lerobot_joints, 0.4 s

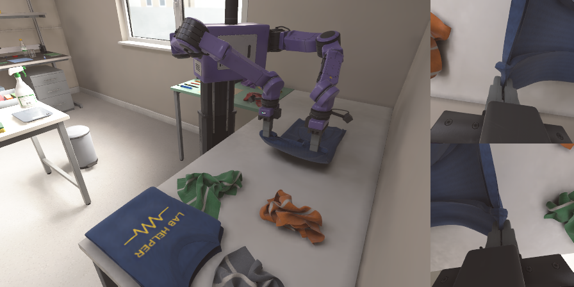R joints 107 11 56 100 -60 -66 66, 438 5 945, 3 2 -100, 54 -84 0, 7. L joints 95 19 63 70 -56 -81 -76, 599 114 944, 5 3 -100, -54 84 0, 8. Torso joints 838. Base. Camera 1189 -527 1416, -80 32 -50, 37 93 0
{"right_j1.pos": 107.2, "right_j2.pos": 11.2, "right_j3.pos": 56.3, "right_j4.pos": 99.9, "right_j5.pos": -60.0, "right_j6.pos": -66.5, "right_j7.pos": 65.9, "right_grip.pos": 7, "left_j1.pos": 95.5, "left_j2.pos": 19.1, "left_j3.pos": 63.2, "left_j4.pos": 69.6, "left_j5.pos": -56.0, "left_j6.pos": -80.6, "left_j7.pos": -76.3, "left_grip.pos": 8, "t1.pos": 838.2, "forward.pos": 0.0, "left.pos": 0.0, "turn_left.pos": 0.0}

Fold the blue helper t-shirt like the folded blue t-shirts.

{"right_j1.pos": 114.0, "right_j2.pos": 13.5, "right_j3.pos": 60.0, "right_j4.pos": 102.4, "right_j5.pos": -51.3, "right_j6.pos": -72.7, "right_j7.pos": 65.7, "right_grip.pos": 8, "left_j1.pos": 102.3, "left_j2.pos": 20.9, "left_j3.pos": 64.3, "left_j4.pos": 72.7, "left_j5.pos": -49.9, "left_j6.pos": -87.2, "left_j7.pos": -74.1, "left_grip.pos": 7, "t1.pos": 838.5, "forward.pos": 0.0, "left.pos": 0.0, "turn_left.pos": 0.0}
